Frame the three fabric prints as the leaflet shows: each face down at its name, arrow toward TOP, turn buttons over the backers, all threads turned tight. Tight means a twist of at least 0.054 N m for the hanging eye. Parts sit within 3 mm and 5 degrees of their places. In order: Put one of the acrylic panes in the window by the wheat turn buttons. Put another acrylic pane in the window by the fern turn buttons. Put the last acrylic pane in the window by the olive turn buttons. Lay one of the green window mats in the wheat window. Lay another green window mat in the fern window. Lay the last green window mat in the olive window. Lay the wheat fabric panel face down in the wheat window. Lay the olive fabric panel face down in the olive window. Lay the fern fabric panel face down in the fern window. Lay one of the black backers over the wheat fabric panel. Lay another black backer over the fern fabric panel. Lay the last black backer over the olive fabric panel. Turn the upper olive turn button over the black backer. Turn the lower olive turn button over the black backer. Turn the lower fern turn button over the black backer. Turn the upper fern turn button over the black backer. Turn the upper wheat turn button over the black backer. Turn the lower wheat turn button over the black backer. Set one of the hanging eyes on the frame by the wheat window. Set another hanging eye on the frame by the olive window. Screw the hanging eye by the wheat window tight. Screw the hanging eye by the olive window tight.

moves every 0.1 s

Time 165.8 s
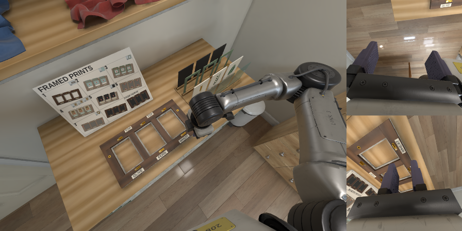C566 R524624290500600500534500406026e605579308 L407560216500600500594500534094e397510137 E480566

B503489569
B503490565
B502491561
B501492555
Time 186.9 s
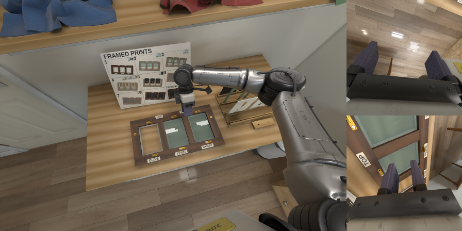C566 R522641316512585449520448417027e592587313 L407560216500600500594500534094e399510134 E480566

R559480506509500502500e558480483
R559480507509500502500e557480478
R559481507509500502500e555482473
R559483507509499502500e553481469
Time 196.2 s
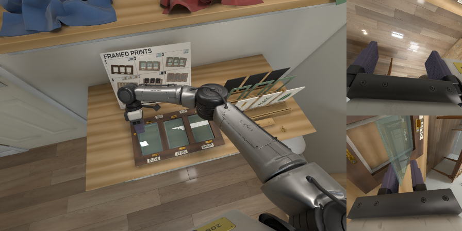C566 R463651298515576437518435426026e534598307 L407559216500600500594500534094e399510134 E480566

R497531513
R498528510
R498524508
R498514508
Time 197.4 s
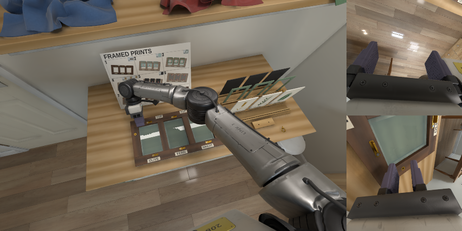C566 R461653307515577438518436425026e526598303 L407560216500600500594500534094e399510134 E480566

R502482492
R501489495
hold
hold
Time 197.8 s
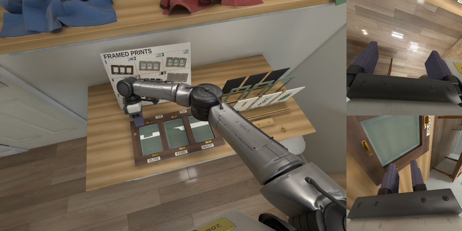C566 R462649305515577438518436425026e529596305 L407560216500600500594500534094e399510134 E480566

hold
R507499502502500501500
R517497506504500501500
R533493512506500501500
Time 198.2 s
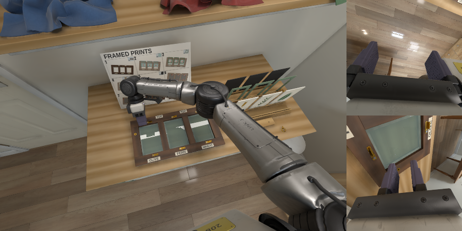C566 R467648307514579441519439423026e534596307 L407560216500600500594500534094e399510134 E480566

R546490516508500502500e555489521
R554489519510500503500e563486520
R557488519511500502500e564485515
R557487519511500502500e562486509
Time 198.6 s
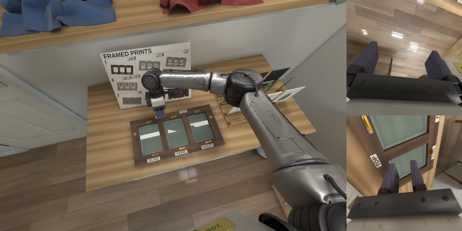C566 R490643315511588454520453414026e559590315 L407559216500600500594500534094e399510134 E480566

R556487520511500503500e562484504
R556488520511500503500e559483500
R557488520510500502500e559484495
R556487520510500502500e557484491
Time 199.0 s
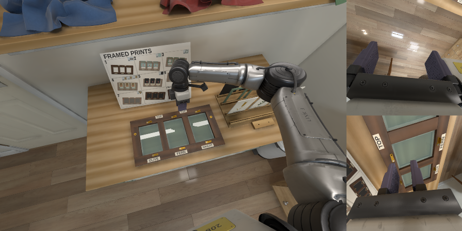C566 R514638323507595469522468408026e586584315 L407560216500600500594500534094e399510134 E480566

R556487520511500502500e556484487
R557487520511500502500
R557487520511500502500
R557488520511500503500
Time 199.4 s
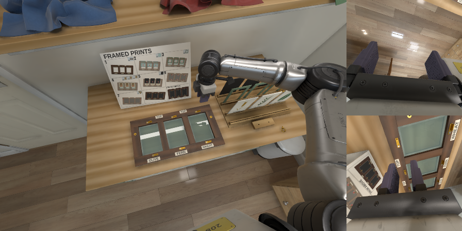C566 R539632332504599485523485404026e609577308 L407560216500600500594500534094e399510134 E480566

R556488520511500503500
R557490520510500502500
R557493519508500501500
R556498518505500501500e531491474
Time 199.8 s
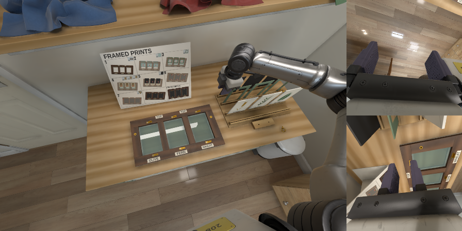C566 R564628340500600499523499403026e628573296 L407560216500600500594500534094e399510134 E480566

R552501517e524492478
R539501513501500500500e516494485
R525501508
R511500503
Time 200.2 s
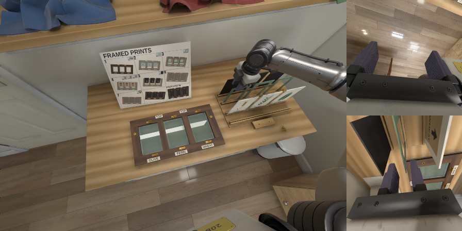C566 R579628345500600500523500403026e636570289 L407559216500600500594500534094e400510134 E480566

hold
hold
hold
R500500500
R500504500
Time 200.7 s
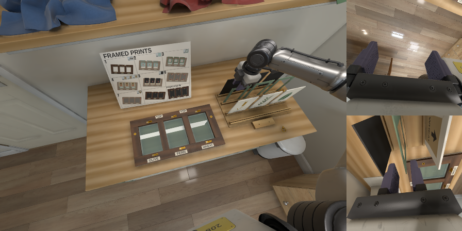C566 R579628345500600500523500403026e636570288 L407559216500600500594500534094e400510134 E480566

R500511500
R500516500
R500518500
R500514500500500500474
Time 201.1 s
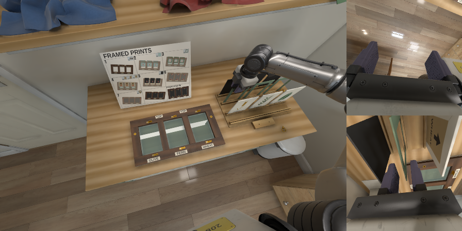C566 R579634345500600500523500403026e636572289 L407559216500600500594500534094e400510134 E480566

hold
hold
hold
hold
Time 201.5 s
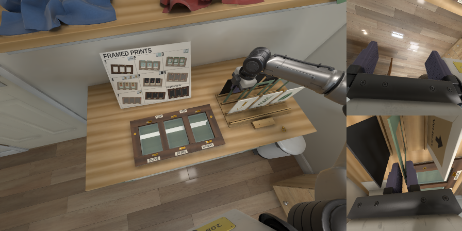C566 R579636345500600500523500403008e636572289 L407559216500600500594500534094e400510134 E480566

hold
hold
hold
R500498500
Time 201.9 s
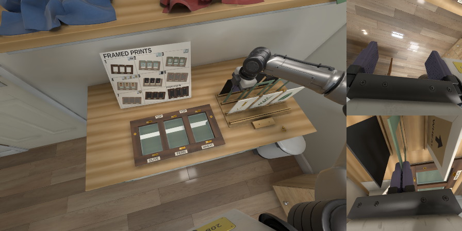C566 R579636345500600500523500403002e636572289 L407559216500600500594500534094e400510134 E480566

R500493500
R499486500
R496479499
R486479497
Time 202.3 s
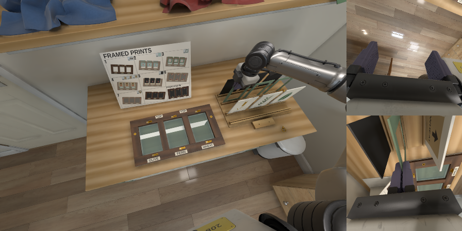C566 R578629345500600500523500403002e636571289 L407559216500600500594500534094e400510134 E480566

R472483494
R459491489499500500500
R451497484497500499500
R449503477491500497500e468504527
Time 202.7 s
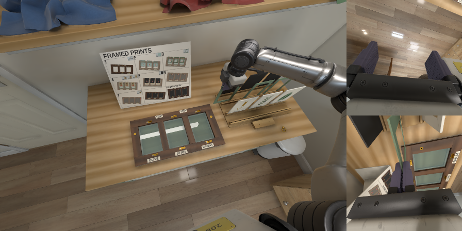C566 R559625339501600497523496403002e629571295 L407559216500600500594500534094e400510134 E480566

R452507469484500495500e463505528
R457509462478501493500
R460511456473501491500
R463512456472501491500
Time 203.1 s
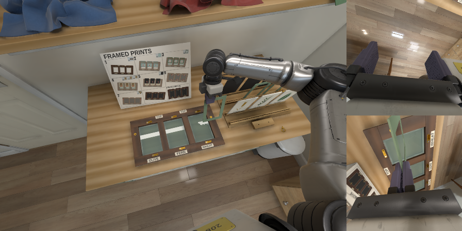C566 R541630322512592463520461410002e612576307 L407560216500600500594500534094e399510134 E480566

R465512460473501491500
R473513468479501493500
R482514479486500496500
R492514489492500498500e487508503
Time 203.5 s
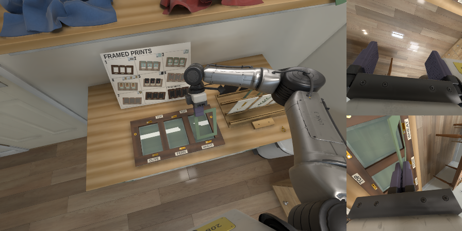C566 R531636310520577439514437424002e598584312 L407560216500600500594500534094e399510134 E480566

R497511496
R499506500
hold
hold
hold
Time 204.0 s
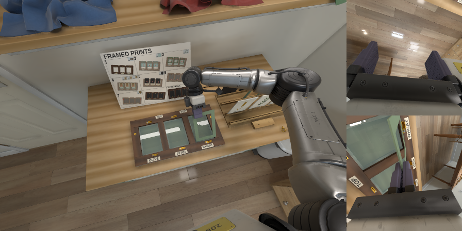C566 R530638310520576438514436425002e596585312 L407560216500600500594500534094e399510134 E480566

R501506500
R501512500
R499510499
R497504499
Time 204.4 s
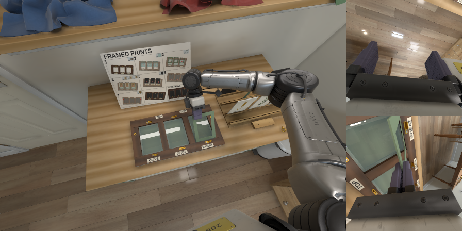C566 R530642310520576438514436425002e596587312 L407560216500600500594500534094e399510134 E480566

R500501500500500503500
R505501501499500506500
R505503501499501505500
R503505500499500502525
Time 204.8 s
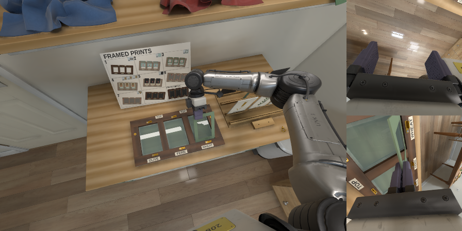C566 R531643310515577438517436425002e598588311 L407560216500600500594500534094e399510134 E480566

R500504500
R500502500500500500500
R500500500
hold
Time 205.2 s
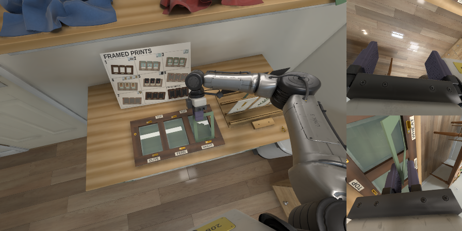C566 R531644310515576437518436426020e599588310 L407560216500600500594500534094e399510134 E480566

hold
R500502502
R498513508
R496525515
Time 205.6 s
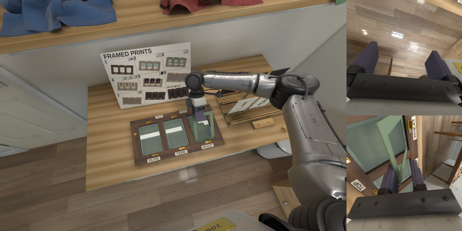C566 R531646311515577437518436426027e597589311 L407560216500600500594500534094e399510134 E480566

R496530516
R497530514
R498528510
R498523508
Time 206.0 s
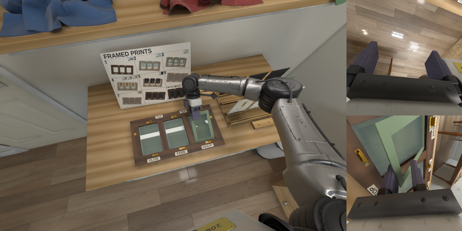C566 R530658317515576437518435426027e591595311 L407560216500600500594500534094e399510134 E480566

R498515508
R497506510
R498500510e492496504
R498497510
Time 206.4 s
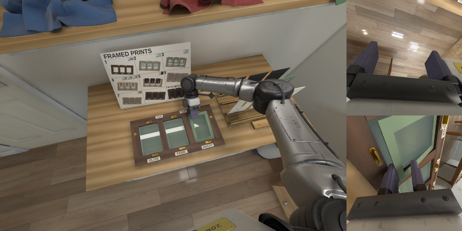C566 R529662321515576437518435426027e587597311 L407560216500600500594500534094e399510134 E480566

R498493509
R498489507
R500481502
R501475497
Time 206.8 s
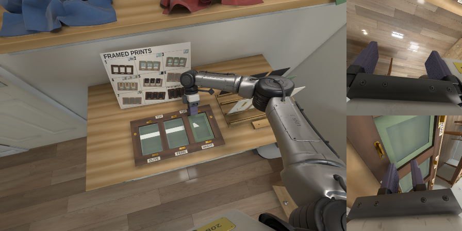C566 R528657324515577437518436426027e587594312 L407559216500600500594500534094e399510134 E480566

R502476494
R501482493
R501490495
hold
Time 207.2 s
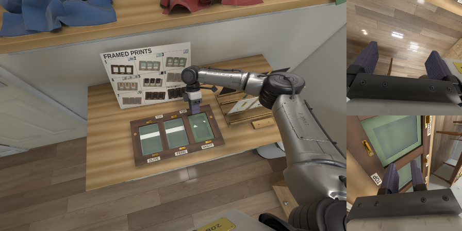C566 R529649321515577438518436425027e590591312 L407560216500600500594500534094e399510134 E480566

hold
hold
R505496502502500500500
R513490505504500501500
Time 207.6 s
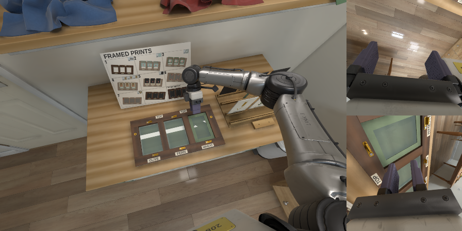C566 R530648322515578439518437424027e591590312 L407559216500600500594500534094e399510134 E480566

R525482510508500502500
R535475514511500503500
R542470517513500503500e544472488
R544468518514500503500
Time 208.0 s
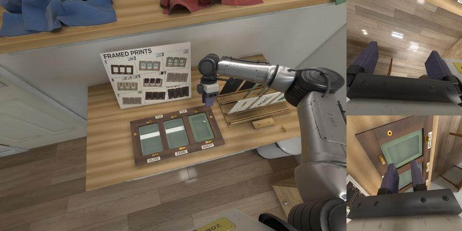C566 R546637328511588453520452415027e606582309 L407560216500600500594500534094e399510134 E480566

R545471518514500503500
R546477518514500503500
R548485519514500503500
R551493520514500503500
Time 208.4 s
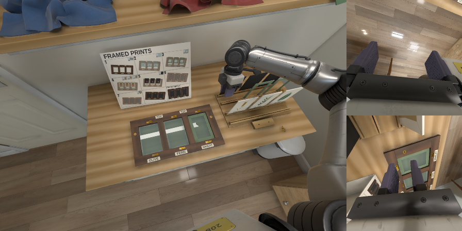C566 R566628336507596473522472407027e624574299 L407560216500600500594500534094e399510134 E480566

R553498521514500504500
R555501521514500503500
R555502521514500503500
R555501521512500503500
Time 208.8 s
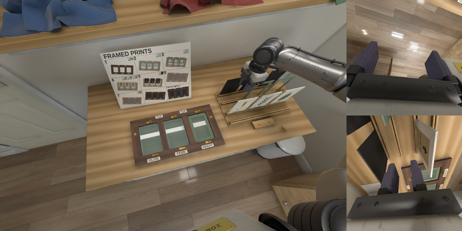C566 R590628345501600493523493403027e638571286 L407559216500600500594500534094e399510134 E480566

R552500520509500502500
R547501518506500501500
R535501513e507495491
R522500507e503496496
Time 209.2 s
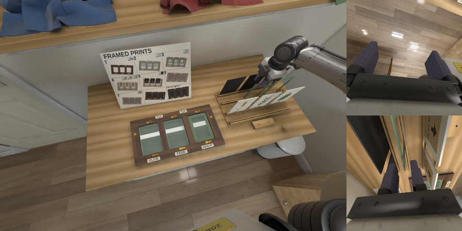C566 R608629352500600500523500403027e643569280 L407560216500600500594500534094e399510134 E480566

R510499504e501497499
hold
hold
hold
hold
